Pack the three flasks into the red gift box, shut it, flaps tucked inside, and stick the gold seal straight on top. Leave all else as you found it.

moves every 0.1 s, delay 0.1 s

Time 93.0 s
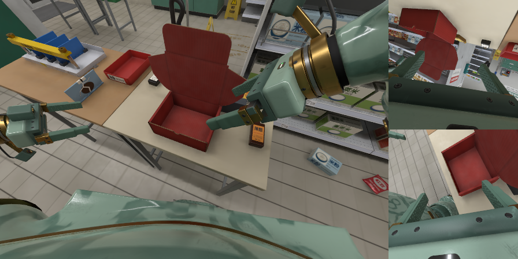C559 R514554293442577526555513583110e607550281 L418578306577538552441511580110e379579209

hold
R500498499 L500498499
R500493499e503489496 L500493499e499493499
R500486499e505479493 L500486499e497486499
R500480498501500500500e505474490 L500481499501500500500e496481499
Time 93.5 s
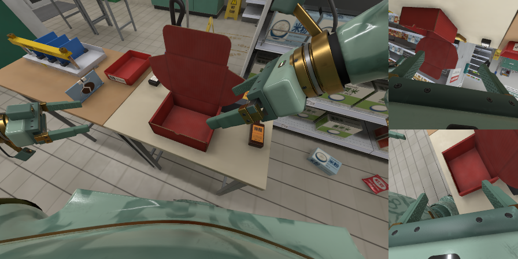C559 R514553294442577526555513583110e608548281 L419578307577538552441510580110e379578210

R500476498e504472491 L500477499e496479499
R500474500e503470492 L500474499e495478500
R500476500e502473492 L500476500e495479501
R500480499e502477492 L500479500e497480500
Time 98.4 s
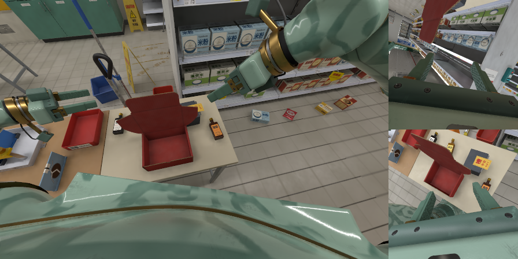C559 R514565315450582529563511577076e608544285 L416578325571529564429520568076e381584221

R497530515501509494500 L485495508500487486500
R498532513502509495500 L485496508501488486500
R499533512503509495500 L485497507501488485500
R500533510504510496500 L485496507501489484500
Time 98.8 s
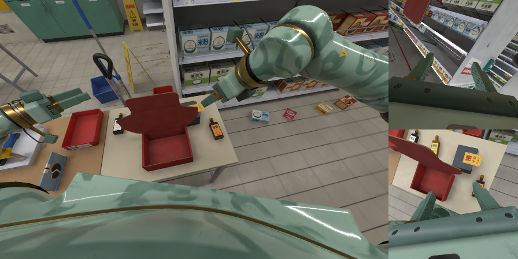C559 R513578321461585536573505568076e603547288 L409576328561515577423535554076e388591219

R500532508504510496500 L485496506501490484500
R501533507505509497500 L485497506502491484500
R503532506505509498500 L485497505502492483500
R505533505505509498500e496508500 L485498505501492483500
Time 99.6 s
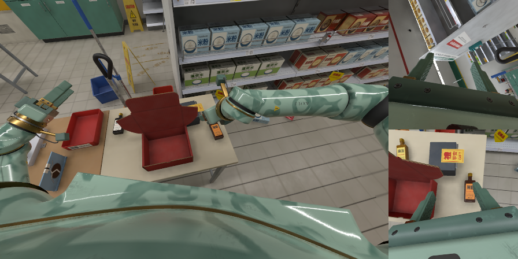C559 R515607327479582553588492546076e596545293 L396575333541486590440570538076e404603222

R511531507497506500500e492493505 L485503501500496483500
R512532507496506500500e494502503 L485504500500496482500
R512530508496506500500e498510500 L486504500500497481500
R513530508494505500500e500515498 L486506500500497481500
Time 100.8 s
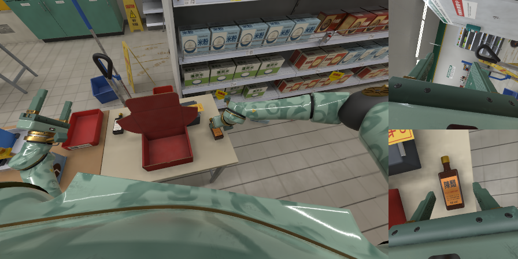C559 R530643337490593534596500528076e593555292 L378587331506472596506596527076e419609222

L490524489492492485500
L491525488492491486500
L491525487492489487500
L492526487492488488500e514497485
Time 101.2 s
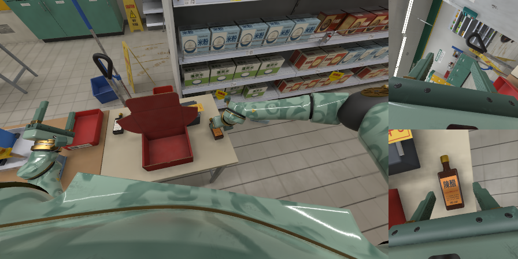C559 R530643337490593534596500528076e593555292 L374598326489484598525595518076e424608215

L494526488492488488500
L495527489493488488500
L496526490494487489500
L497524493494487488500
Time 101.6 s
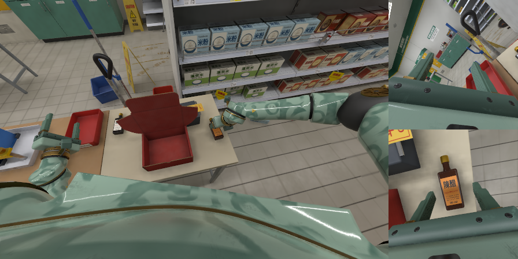C559 R530643338490593534596500528076e593555292 L371610321469499595538591514076e426605208

L499523494495488488500
L500526494495489487500
L500524498494488486500
L503522501494488486500
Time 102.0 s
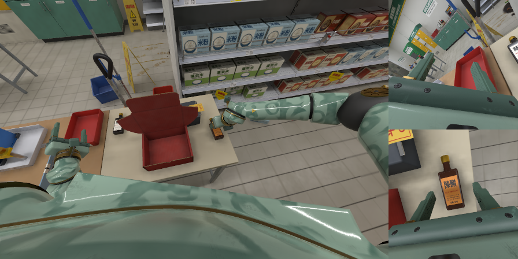C559 R531643338490593534596500528076e593555293 L371620319454513588552584515076e408596203

L503521502494489486500
L504519505494490485500
L506517508493492484500
L509515511493493484500
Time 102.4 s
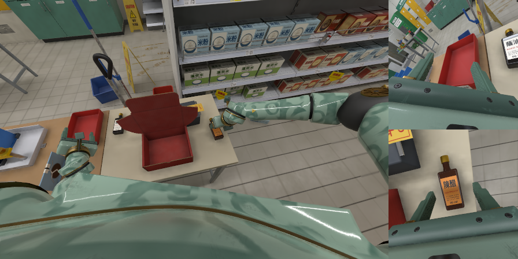C559 R530643338490593534596500528076e593555292 L373629320446532578567573517076e406598208

L510514512493493484500
L510513513492493484500
L511511514491494483500
L512510515491495483500e495507528
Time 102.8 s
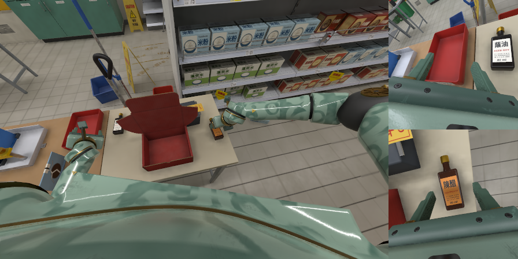C559 R530643338490593534596500528076e593555292 L377635325448553568580557517076e405602219

L512509515492496484500
L512508516492497484500
L513506517491497483500
L513505517491497483500
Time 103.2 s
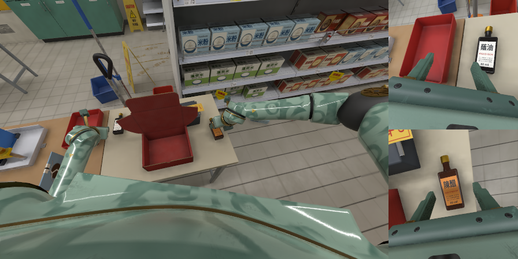C559 R530643337490593534596500528076e593555292 L383639332460572557591538515076e405605232

L514506517491498483500
L514505517491498483500
L514503517491498483500
L515503517491499483500
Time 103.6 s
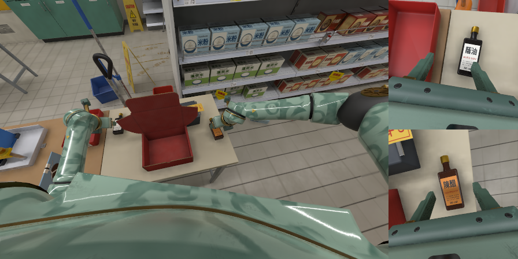C559 R530643337490593534596500528076e593555292 L389641340478587545597517515076e407606247

L514503517491499484500
L509501511494499490500
hold
hold
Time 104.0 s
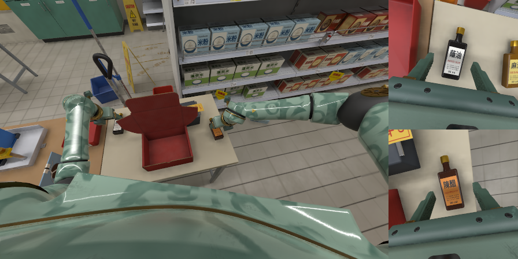C559 R530643337490593534596500528076e593555292 L394642346494593535599500515076e408605257

hold
L502517500500501500500
L504534500
L503537499
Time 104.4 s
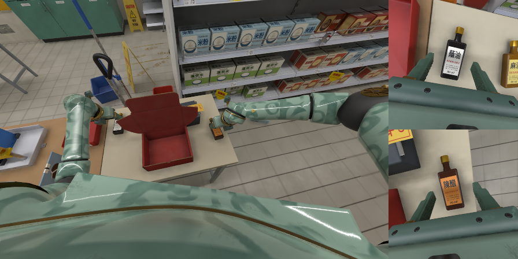C559 R530643337490593534596500528076e593555292 L394647346495594535599500514076e409606256

L501529499
L500517499
hold
hold
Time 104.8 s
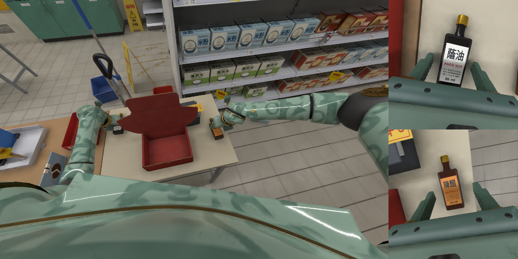C559 R530643337490593534596500528076e593555292 L395658346495593535599500514076e409606256

L500499500
L500499500500501500460
L500499500500501500460
L500500500500500500460
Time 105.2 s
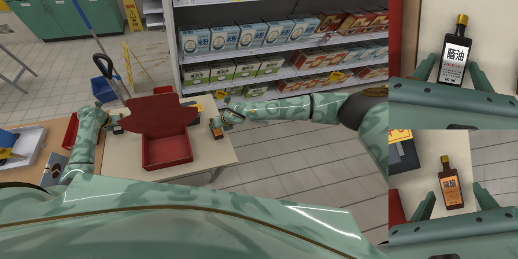C559 R530643337490593534596500528076e593555292 L395657346495593535599500513050e409606256

L500500500500499500490
L500500499500500500490
L500500499500500500490
hold
hold
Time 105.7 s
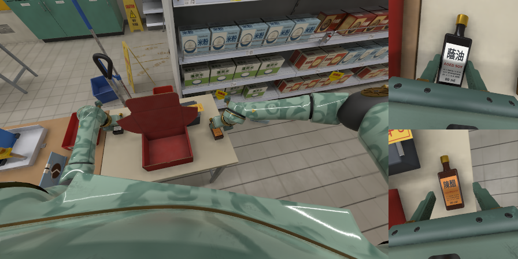C559 R530643337490593534596500528076e593555292 L395657346495593535599500514050e409606256

L500497499
L500480493501501497500
L500463486502502492500
L500464475503503488500
R500499499 L501471467503504485500
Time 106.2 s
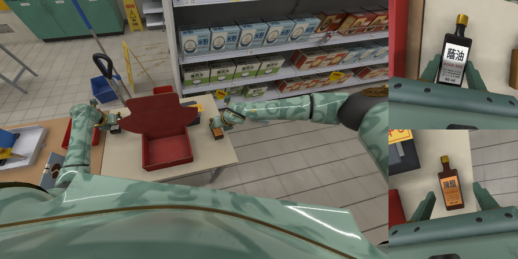C559 R530643337490593534596500528076e593555292 L395648341502593537599492512050e406606250

L508475460499503486500
L516476457494502489500
L525477457489500494500
L530478458485499498500
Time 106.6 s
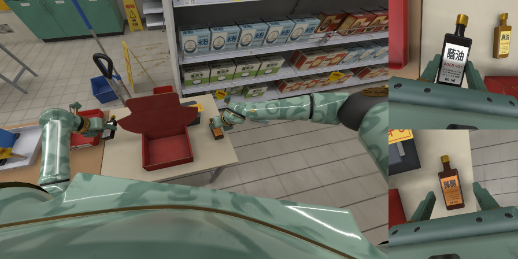C559 R530643337490593534596500528076e593555292 L399637324520592533596476511050e400603237

L533480461483499501500
L534482464483499502500
L537484467484498504500e465473508
L541486468486498505500e469473518
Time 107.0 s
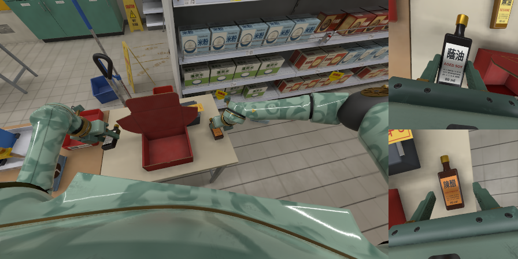C559 R530643337490593534596500528076e593555292 L413629308516598511597482518050e387594236

L545491473491498506500e479480523
L547497481497498507500e493493527
L548504490504498507500e511510524
L547509498510499507500e527524515
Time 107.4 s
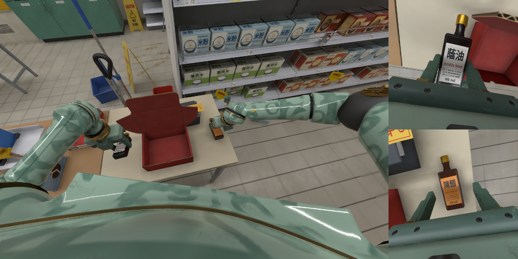C559 R530643337490593534596500528076e593555292 L431626299505600502597495522050e384591246

L543511505514500506500e538531503
L539512509516500505500e540530494
L534513511517501505500e533523493
L530512511517501505500e523514497
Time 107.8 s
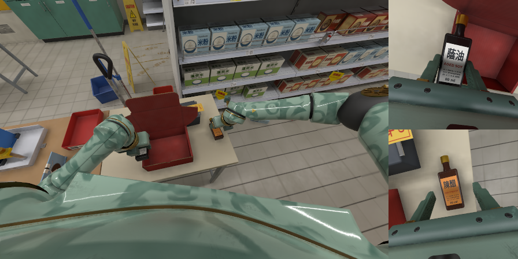C559 R530643337490593534596500528076e593555292 L449632301496597523598499522050e400603246

L518507507511501503500e510506499
L507502502
hold
hold
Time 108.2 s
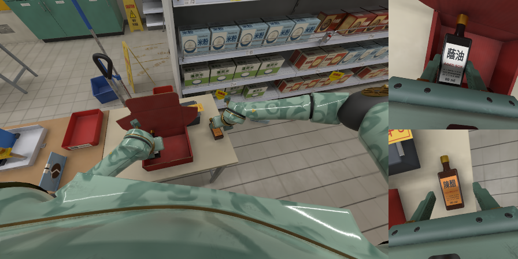C559 R530643337490593534596500528076e593555292 L456635304492593535598500521050e403604246

L500515498
R499502500 L500530496
R496514498 L497536497500501500500
R493526497500499500500 L495533498
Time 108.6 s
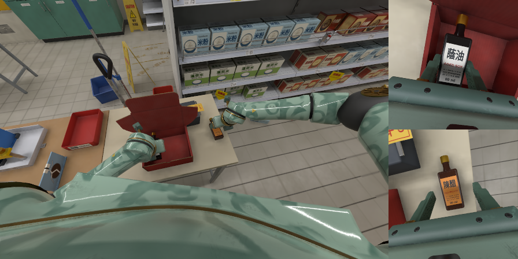C559 R530644338490593534596500528076e592557292 L456643303492593535598500521050e399603245

R494530497 L496529499
R498526499e490515498 L498524500e495496502
R500515499 L500513500e497497503
hold
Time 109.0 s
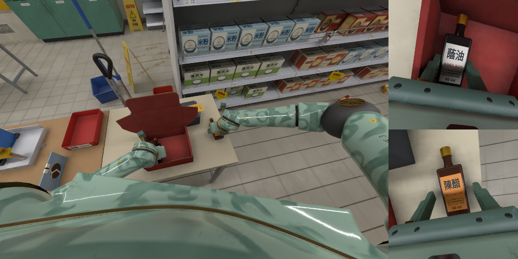C559 R528656337490593534596500529076e588564292 L455655303492593535598500520050e397601246

hold
L499499499
hold
hold
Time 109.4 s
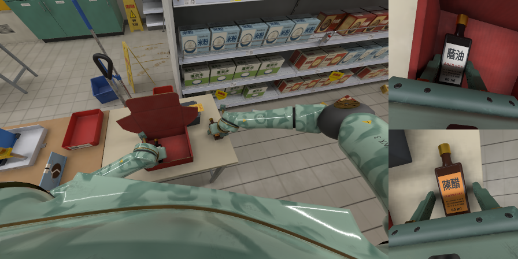C559 R528656337490593534596500529076e588564292 L455655303493594535598500520050e396601246

R500499500500500500460 L500500499501500500510
R501499500500500500460 L500500499501500500504
R500500499500500500460 L500500499500500500500
R500500499500500500460
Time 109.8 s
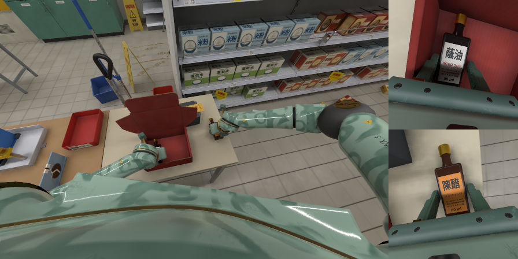C559 R528656337490593534596500529049e588564292 L455656302493593535598500520054e396601246

R500500499500500500490
R500500500500500500490
R500500500500500500490 L501488500
L503467500
L501452500499500500500
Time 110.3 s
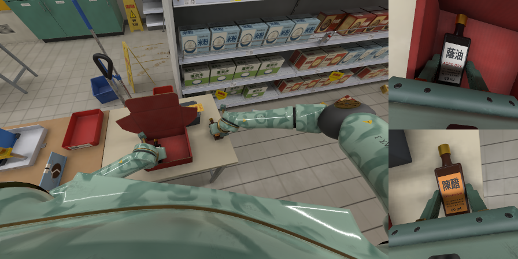C559 R528656337490593534596500529050e588564292 L455652302493593535598500520054e397601245

L496449500498501500500e506504503
R496490496500501501500 L483460501494504499500
R488472490499502504500 L466477503490508498500
R477464481497504507500 L454489503488510496500
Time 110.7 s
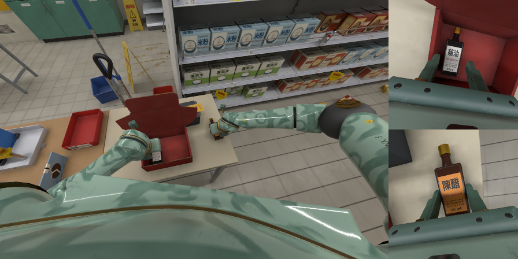C559 R527653335489593534596502527050e589561292 L450633303496595530599499516054e392598247

R468470471494506508500 L450492502487511495500
R464476465493507507500 L450492502487511495500e459455497
R465476464494507505500 L451492504488511495500e468459495
R467473464494507502500 L452492507488510495500e476465499
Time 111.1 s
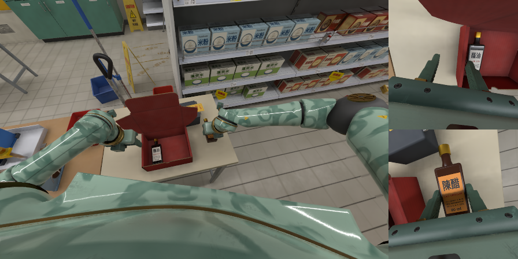C559 R514641323482594528597513518050e588559294 L429630304506599511600494500054e374579246

R467472465494507499500 L454493512488508494500e484473506
R463475468496505497500 L458494521488505494500e492482517
R457482475499502497500 L466497531489500496500e501493530
R452491482502499496500 L478500539491494499500e510504539
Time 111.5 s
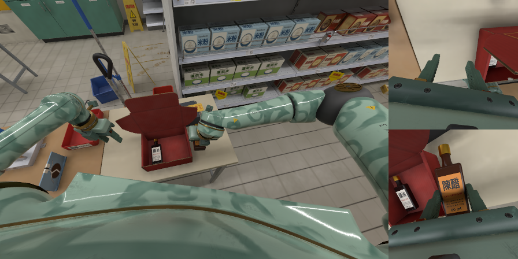C559 R499630309486596523599512509050e573555299 L410628312516598492598484492054e370571253

R449500489505496495500 L493503545494489502500e519513544
R448507495508493495500 L507506548497486504500e527518545
R449511500509491495500 L517508547499484505500e532518544
R461510502508493496500 L524511544500484506500e534517540
